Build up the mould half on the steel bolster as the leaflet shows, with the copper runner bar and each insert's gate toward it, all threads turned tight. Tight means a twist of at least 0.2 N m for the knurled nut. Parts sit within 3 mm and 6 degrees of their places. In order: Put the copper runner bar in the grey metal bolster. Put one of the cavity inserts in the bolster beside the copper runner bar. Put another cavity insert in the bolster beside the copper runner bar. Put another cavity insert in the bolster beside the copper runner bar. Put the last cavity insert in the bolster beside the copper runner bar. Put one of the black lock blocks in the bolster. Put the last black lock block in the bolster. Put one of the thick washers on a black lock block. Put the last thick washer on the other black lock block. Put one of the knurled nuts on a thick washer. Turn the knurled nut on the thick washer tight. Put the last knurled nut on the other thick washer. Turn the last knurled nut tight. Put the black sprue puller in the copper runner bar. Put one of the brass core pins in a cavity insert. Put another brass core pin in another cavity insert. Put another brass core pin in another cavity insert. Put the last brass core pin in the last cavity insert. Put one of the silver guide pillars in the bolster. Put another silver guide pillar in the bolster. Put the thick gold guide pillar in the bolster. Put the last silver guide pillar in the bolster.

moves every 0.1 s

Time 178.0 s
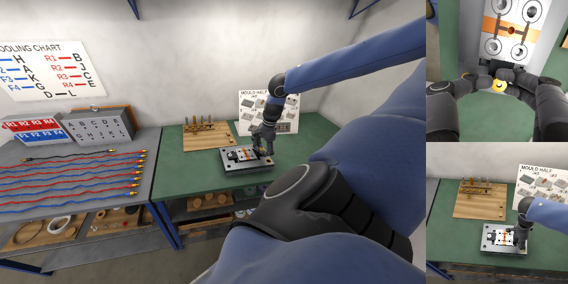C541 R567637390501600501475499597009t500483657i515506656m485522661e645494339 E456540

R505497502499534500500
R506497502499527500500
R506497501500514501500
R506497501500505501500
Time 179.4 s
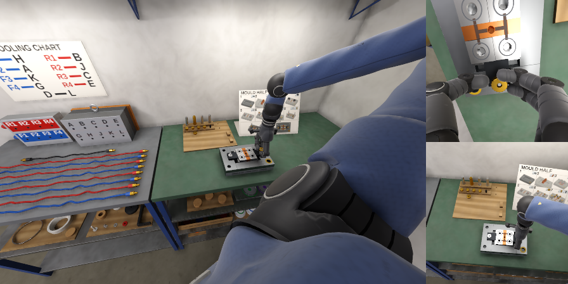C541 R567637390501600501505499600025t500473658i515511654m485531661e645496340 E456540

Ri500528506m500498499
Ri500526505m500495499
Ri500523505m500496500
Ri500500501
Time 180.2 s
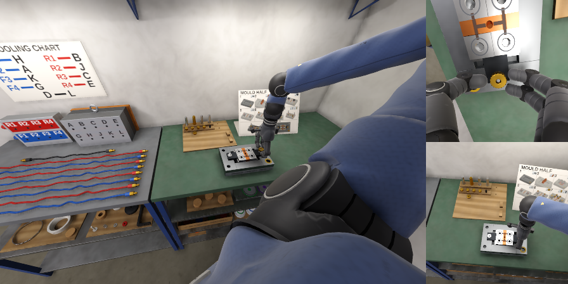C541 R568637390501600500505500600032t500472658i515527660m485526660e645495338 E456540

hold
R500488499i500499500
R497479500500498500500
R487474505500491500500
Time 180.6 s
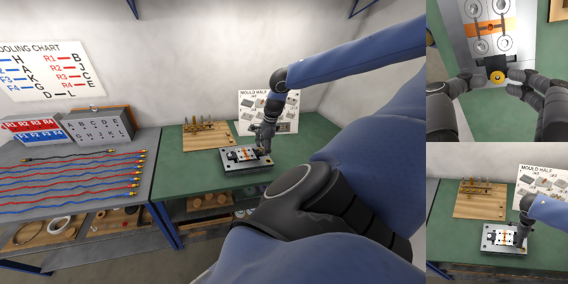C541 R566631391500600501503499600032t500472659i515526660m485526660e645493336 E456540

R476477513500484500500
R463485521500478500500
R456492525500475499500e480521545
R457497524500476499500e478523545
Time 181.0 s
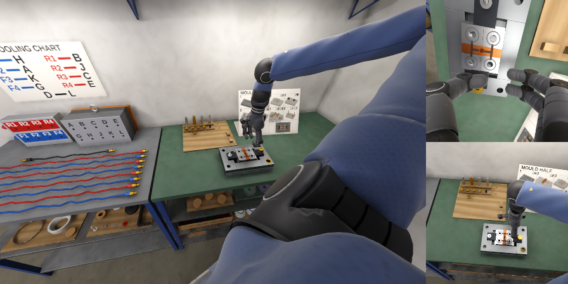C541 R551626400501600501471500596032t500472659i515526660m485526660e639497348 E456540

R461499521500478500500e481526540
R465499518500481501500e486533535
R471499515500484501500e487528529
R476500512501486500500e485517523
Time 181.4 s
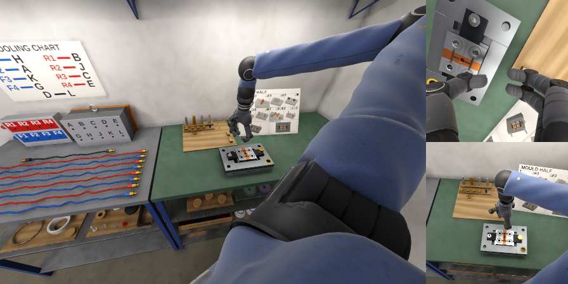C541 R538626408500600500446500584032t500472659i515526660m485526660e632508363 E456540

R478499512501487500500
R477499512501487500500
R476499513500487500500e482502518
R476500512500487500500e481500517
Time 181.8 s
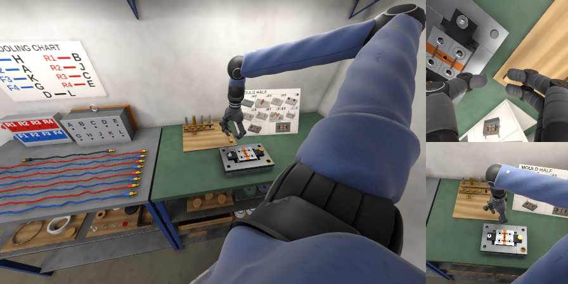C541 R528627414501600500431501572032t500472658i515526660m485526660e623508372 E456540

R477500513500487501500
R476500513501486501500
R471500516501484501500
R466501518500482501500
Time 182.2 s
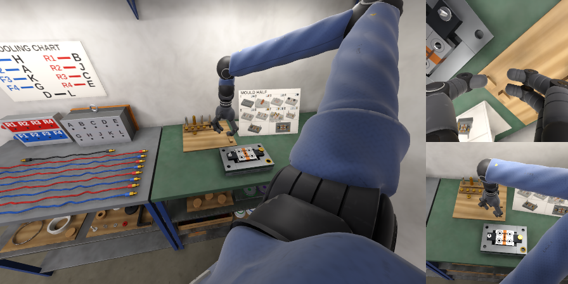C541 R516628421501600500416501555032t500472659i515526660m485526660e610501378 E456540

R462502521500479501500
R458504524500476501500
R455505526501474501500
R453506526501473502500
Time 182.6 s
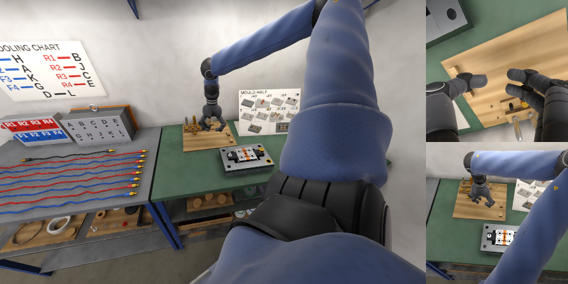C541 R498631431501600500402501522032t500472659i515526660m485526660e587493386 E456540

R453507526501473502500
R453508527501473501500
R455510527501473501500
R456514525501473502500
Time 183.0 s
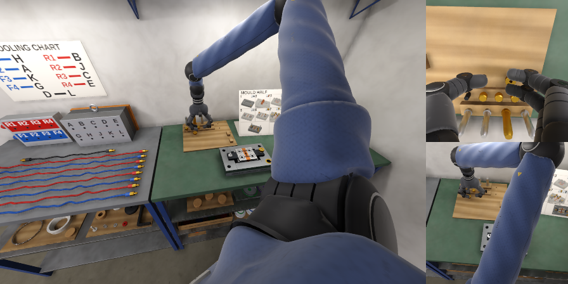C541 R479636443501600499402501482032t500472659i515526660m485526660e562490392 E456540

R465518520501478502500
R479519512501485501500
R492515505501492501500
R499506501
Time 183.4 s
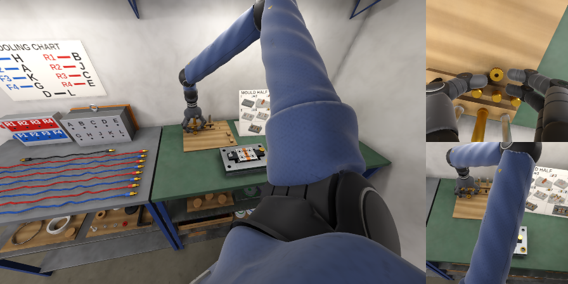C541 R471644448501600499407500463032t500472658i515526660m485526660e548494395 E456540

hold
hold
hold
R501507499
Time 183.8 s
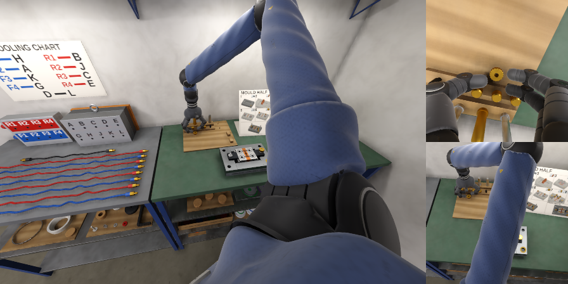C541 R471644448500600500407500463032t500472658i515526660m485526660e548494396 E456540

R502516500
R502518500
R500513499
R500506498
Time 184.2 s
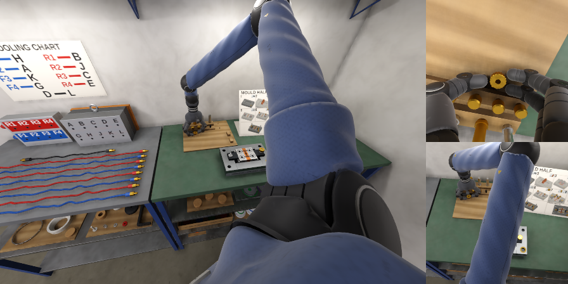C541 R471651448500600500407500464032t500472659i515526660m485526660e547498397 E456540

hold
hold
Rt500504500i500496500m500496500
Rt500505500m500495500
